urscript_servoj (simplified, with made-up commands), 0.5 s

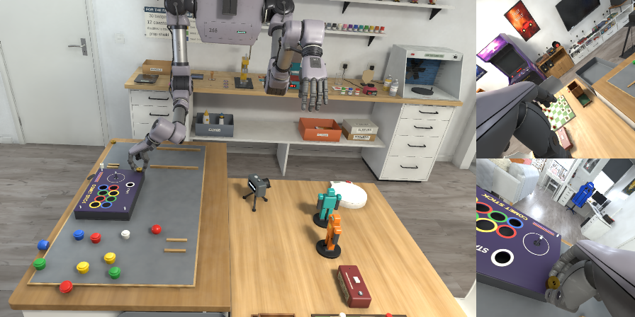R joints 4 -4 69 -40 -84 111, 391 -344 950, 1 1 -100, -20 -98 -1, 18, tips 15 30 124, 22 63 126, 5 62 124, -12 43 55, -28 40 51. L joints 40 -3 105 -3 -108 -1, 589 256 1362, 0 0 -100, -100 0 0, 96, tips 15 12 123, 26 -105 124, 5 -106 125, -16 -106 122, -40 -102 103. Torso joints 747. Base. Camera 1650 3 1723, -87 5 -48, 1 100 7
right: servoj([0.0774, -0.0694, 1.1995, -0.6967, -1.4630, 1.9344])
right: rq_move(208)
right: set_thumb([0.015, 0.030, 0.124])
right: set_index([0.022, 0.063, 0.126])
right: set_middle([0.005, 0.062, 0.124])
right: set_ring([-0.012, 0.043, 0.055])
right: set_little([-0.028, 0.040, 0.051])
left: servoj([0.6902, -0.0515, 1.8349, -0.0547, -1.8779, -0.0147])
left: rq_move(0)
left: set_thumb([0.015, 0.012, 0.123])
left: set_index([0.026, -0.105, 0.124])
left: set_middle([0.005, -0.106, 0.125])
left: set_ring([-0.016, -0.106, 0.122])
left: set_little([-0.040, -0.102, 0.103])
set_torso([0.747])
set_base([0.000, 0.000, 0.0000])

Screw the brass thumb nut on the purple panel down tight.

right: servoj([0.2680, -0.0386, 0.9840, -0.4838, -1.7336, 2.4010])
right: rq_move(250)
right: set_thumb([0.019, 0.050, 0.117])
right: set_index([0.021, 0.051, 0.122])
right: set_middle([0.005, 0.056, 0.122])
right: set_ring([-0.012, 0.043, 0.056])
right: set_little([-0.027, 0.040, 0.051])
left: servoj([0.6907, -0.0513, 1.8345, -0.0535, -1.8792, -0.0140])
